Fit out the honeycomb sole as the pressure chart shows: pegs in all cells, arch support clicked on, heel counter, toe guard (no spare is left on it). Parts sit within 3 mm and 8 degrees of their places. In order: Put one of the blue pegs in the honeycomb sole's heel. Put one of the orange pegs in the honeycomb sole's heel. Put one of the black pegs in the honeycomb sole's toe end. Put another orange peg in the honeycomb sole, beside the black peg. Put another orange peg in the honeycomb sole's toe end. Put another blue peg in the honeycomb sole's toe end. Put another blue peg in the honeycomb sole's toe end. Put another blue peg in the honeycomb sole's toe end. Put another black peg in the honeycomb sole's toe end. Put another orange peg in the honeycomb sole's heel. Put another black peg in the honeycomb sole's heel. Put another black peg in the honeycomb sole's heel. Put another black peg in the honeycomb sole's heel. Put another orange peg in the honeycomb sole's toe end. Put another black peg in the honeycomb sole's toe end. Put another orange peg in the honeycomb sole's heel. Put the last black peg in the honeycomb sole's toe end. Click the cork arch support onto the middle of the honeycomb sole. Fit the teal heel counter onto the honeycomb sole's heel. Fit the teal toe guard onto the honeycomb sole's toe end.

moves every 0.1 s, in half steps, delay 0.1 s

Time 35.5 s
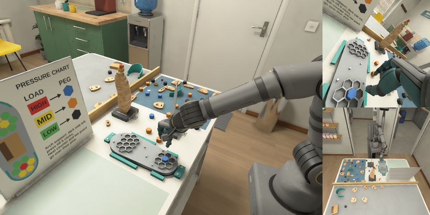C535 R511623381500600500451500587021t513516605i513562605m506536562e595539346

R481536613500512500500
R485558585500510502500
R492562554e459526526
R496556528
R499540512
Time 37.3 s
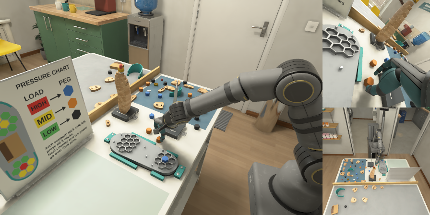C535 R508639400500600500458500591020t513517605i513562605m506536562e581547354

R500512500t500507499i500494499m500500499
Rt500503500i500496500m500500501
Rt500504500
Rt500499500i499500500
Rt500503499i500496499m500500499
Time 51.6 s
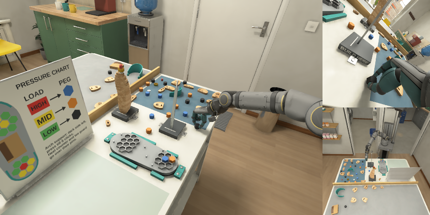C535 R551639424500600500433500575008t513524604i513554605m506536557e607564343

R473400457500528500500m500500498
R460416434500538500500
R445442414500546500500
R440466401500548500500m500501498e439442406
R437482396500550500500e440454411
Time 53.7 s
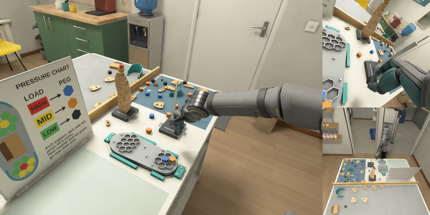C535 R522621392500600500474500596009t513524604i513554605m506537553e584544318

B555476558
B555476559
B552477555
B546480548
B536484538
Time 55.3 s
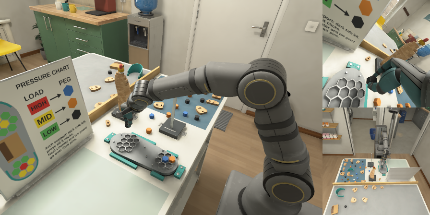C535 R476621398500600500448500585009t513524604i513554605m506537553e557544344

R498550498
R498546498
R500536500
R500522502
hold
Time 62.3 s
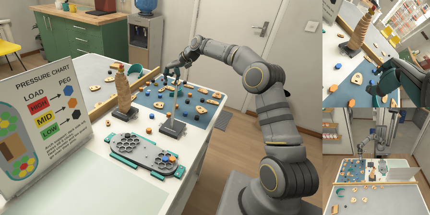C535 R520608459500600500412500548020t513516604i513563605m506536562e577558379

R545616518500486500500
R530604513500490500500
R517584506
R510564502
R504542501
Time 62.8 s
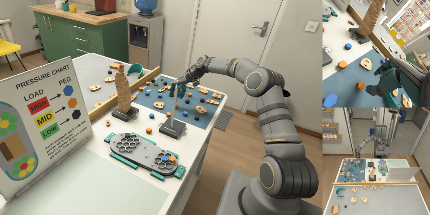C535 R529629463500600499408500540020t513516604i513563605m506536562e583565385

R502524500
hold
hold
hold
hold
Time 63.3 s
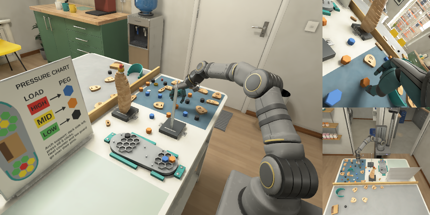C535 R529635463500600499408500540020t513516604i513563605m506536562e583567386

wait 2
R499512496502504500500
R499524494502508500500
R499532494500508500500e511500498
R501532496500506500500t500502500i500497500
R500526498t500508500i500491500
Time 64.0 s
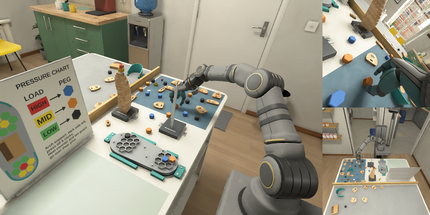C535 R529638462500600500410500543020t513516604i513563605m506536562e584566386

R498520498t500502500i500497500
Rt500506499i501495499m500500499
R500506500t500502500i500496500m500500501
Rt500503500
Ri500496500
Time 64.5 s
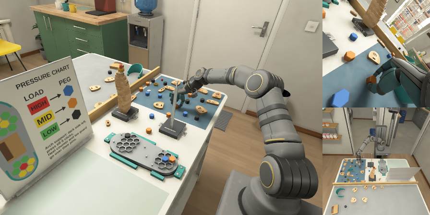C535 R529641462500600500410500543011t513523604i513555605m506536562e584567386

Rt500501500i500498499
Rt500505499i501495498m500501498
Rt500509498i501492498m500500497
Rt501510497i502491497
Rt501510497i502490497m500500497
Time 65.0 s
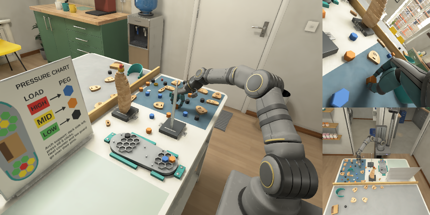C535 R529642462500600500410500543009t513523604i513553605m506537561e584568387

hold
R498496500t501510498m500500497
R498480500
R498456500
R490420500500504500500m500500497
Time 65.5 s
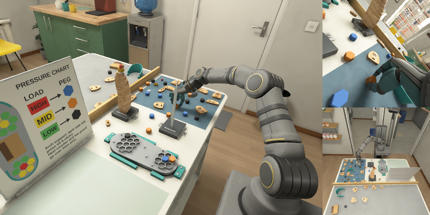C535 R529640462500600500410500543008t513524604i514553605m506536557e584567386

R478394497500512500500
R454384496500524500500
R434392493500536500500m500501498
R416412491500544500500
R406432491500550500500
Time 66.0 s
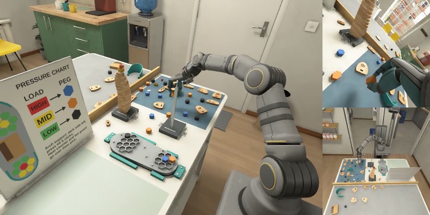C535 R522621462500600500416500555009t513524604i514553605m506537554e580560381

R401448486500552500500
R398456479500554500500
R401466466502554500500
R409474449502554500500
R422486429502554500500
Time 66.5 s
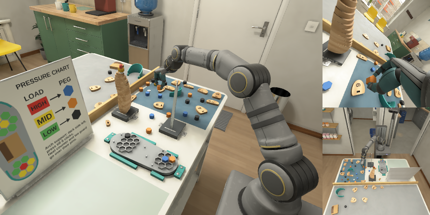C535 R503612458500600499440501580009t513524604i514553605m506538553e565557374

R437496414502554500500
R452506405502554500500
R463512400502554500500
R470514397500554500500t502510497i500491498
R472516395500554500500
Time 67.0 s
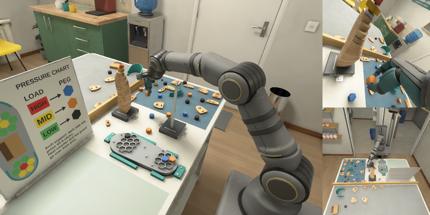C535 R492612441500600500472500596009t513524604i514553605m506538553e554552360

R474516396500554500500
R474518396500554500500
R474518396500554500500
R472518395500554498500
R472520395500554498500i502489497
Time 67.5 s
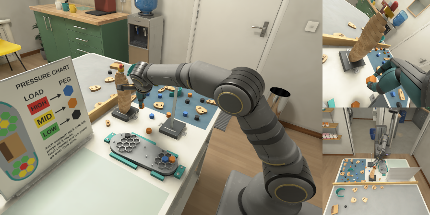C535 R487616420499600500507500600008t514525604i513554606m506537553e547551346

R472522395500552498500
R471528393500550500500
R473538393500546500500
R476550406500536500500
R483560429500526498500
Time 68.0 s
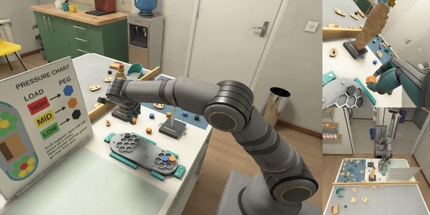C535 R481621400499600500540500592008t514524604i513554606m506537553e540555337

R490558455
R495548474
R498530489
hold
R500506500t499509498
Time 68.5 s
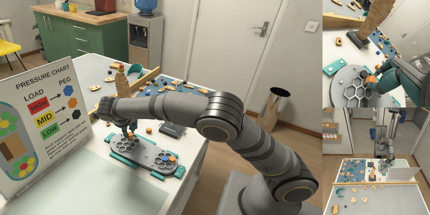C535 R479631392500600501548499588008t514524604i513554606m506537553e536560334

hold
hold
hold
hold
hold
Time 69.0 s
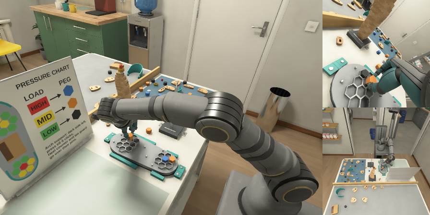C535 R479631392500600500548499588009t513524604i513553605m506537553e536560334

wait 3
R500506502500502502500
R500512502500504502500
R500516502t501510497
R500514502
R502512502
R502510502
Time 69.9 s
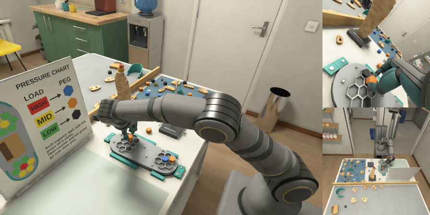C535 R479633392500600500549500587009t513524604i513553605m506537553e535561334

R502510502
R500508500
R500508500
R500508500
hold
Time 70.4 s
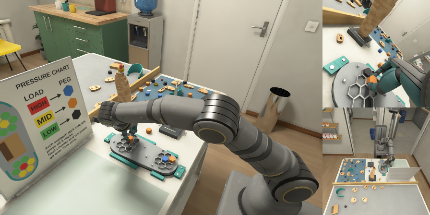C535 R479635392500600500549500587009t513524604i513553605m506537553e534562334

hold
hold
hold
Rt501505499i501495499
Rt499500500i500499500
Rt500499500i500501500
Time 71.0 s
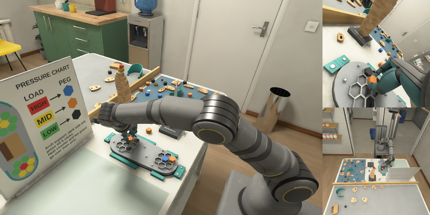C535 R479636392500600500549500587009t513524604i513553606m506537553e534562334

Rt500498500i500501500
Rt500498500i500502500
R502500502t500497500i500503500
Rt500494500i500508499m500499503
Rt500495500i500506499m500500505
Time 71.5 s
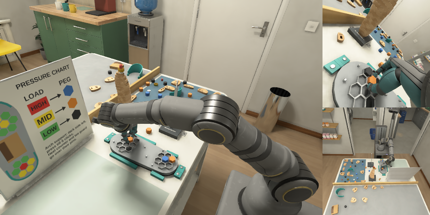C535 R479636392500600500549500587013t512521604i513556606m506537553e534562334

Rm499500506
Rm499500505
Rm500500504
Rm500500503
Rm500500502
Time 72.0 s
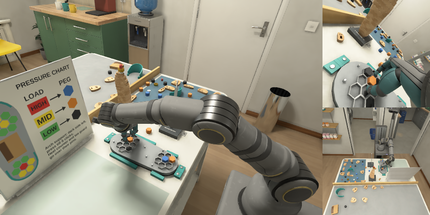C535 R479636392500600500549500587020t512516604i513562605m505537560e534562334

hold
R502488502
R503468503
R511444515500494500500
R526420530500484500500
R544420553500472500500
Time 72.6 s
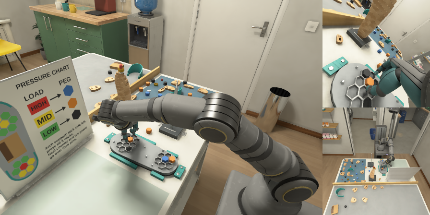C535 R479632392500600500548500587021t512516604i513562605m505537562e535560334

R560438571500460500500
R568472581500454498500
R571506584500448498500
R563534574500450500500
R551558556500456500500
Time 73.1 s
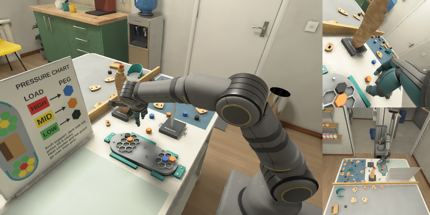C535 R490623405500600500526500597021t512516604i513562605m505537562e546549337

R532564538500468500500
R518558520
R510542510500490500500
hold
R502512502
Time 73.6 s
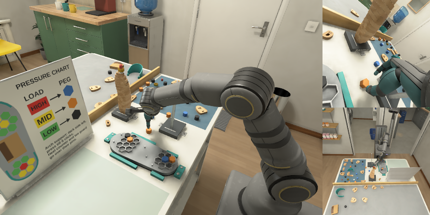C535 R496633413500600500505500600021t512516604i513562605m505537562e548548340

hold
hold
hold
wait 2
R500512502500498500500
R498526502500496500500
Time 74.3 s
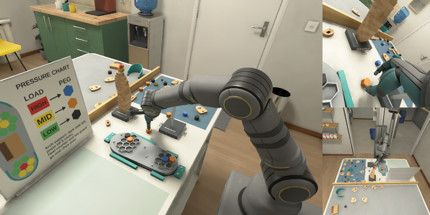C535 R497635413500600500504500600021t512516604i513562605m505537562e548549340

R498534502
R500534500t500502500i499498500
R500528500t500508500i499493500
R500520500t500506500
Rt501504500i501496500
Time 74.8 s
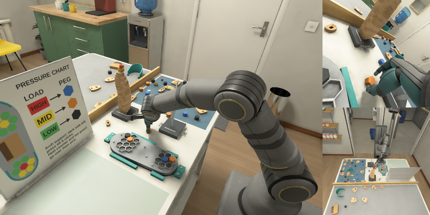C535 R496640413500600500502500600018t512518604i512560605m505537562e546551340

Rt501500500i500499500
Rt500503500i500496500
hold
Rt499504500i500496500
Rt500501500i500498500
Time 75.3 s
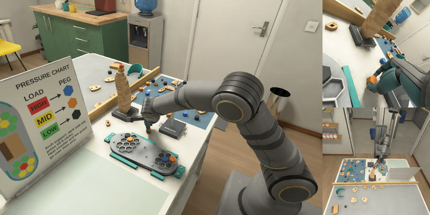C535 R496642413500600500502500600010t513523604i512555605m505537562e545551340

Rt501505498i501494498m500500499
Rt502509497i502490497m500500497
Rt501510497
Rt501511497m500500497
R502496502i501491497m500500497
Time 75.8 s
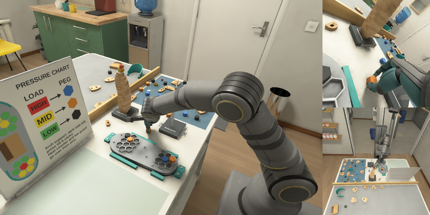C535 R496642413500600500502500600009t513524604i513553605m505537560e545551340

R502480500
R500458500m500500497
R493426494500492500500
R483404486500482500500
R468402470500468500500m500500498
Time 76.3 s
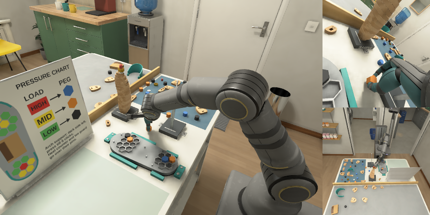C535 R496636413500600500501500600008t513524604i513554605m505537556e547549340

R450418456500458500500
R435444440500452500500
R425468432498450500500m500501498
R420492429498448500500
R420510429498450500500
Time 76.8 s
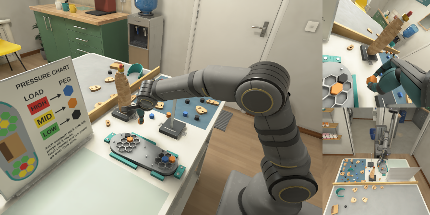C535 R487622404500600500476500597008t513524604i513554605m505537553e555544338

R430532437500456502500
R445546451500466502500
R464548467500478502500
R481544483
R492528492
